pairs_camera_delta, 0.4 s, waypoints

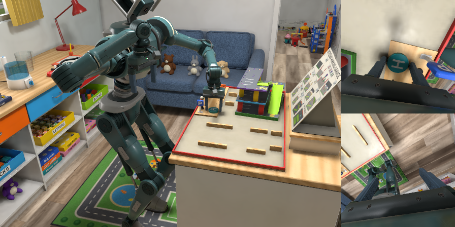R -101 -112 1211, 3 89 46, -57 39 -73, 110. L 231 -25 1708, 3 89 45, -95 -11 28, 64. Base. Camera 800, -3 -89 -46

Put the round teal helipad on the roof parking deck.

R: position x=+0 y=+0 z=+0 | L: position x=+0 y=-3 z=-1 rotation rx=+0.0 ry=+0.0 rz=-0.1 grip=-21 | base forward=+0 left=+0 turn_left=+0.0
